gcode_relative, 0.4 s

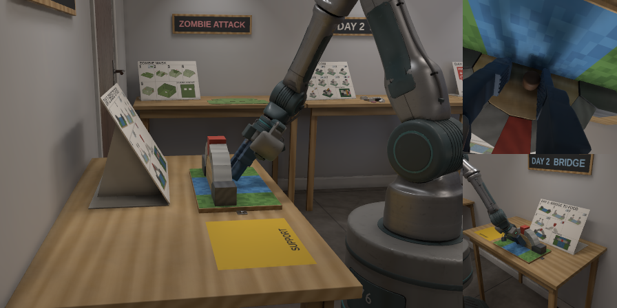R 210 -454 45, 53 -22 -82, 39 92 0, 42. Camera 851 572 385, -51 -83 -23, -85 52 1

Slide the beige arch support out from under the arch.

G91 G1 X-0.1 Y0.0 Z0.0 A0.0 B0.0 C0.0 S15.1
